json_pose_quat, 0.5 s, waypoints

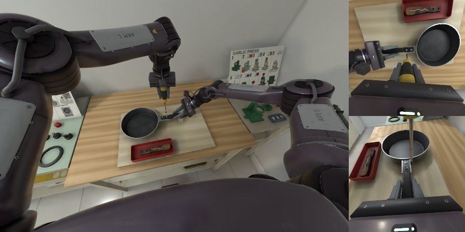R 543 -104 71, 0 77 -64, 100 0 0, 28. L 560 -49 225, 0 -1 -100, 16 99 -1, 29. Base. Camera 130 -17 632, 58 -11 -80, -19 -98 0
{"right": {"position": [0.543, -0.104, 0.071], "rotation": [0.302, -0.640, -0.640, -0.300], "gripper": 0.028}, "left": {"position": [0.560, -0.049, 0.225], "rotation": [0.002, -0.080, -0.997, 0.003], "gripper": 0.029}, "base": [0.000, 0.000, 0.000]}

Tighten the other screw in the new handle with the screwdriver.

{"right": {"position": [0.543, -0.103, 0.070], "gripper": 0.000}, "left": {"position": [0.543, -0.050, 0.214], "rotation": [-0.002, -0.087, -0.996, -0.002], "gripper": 0.000}}
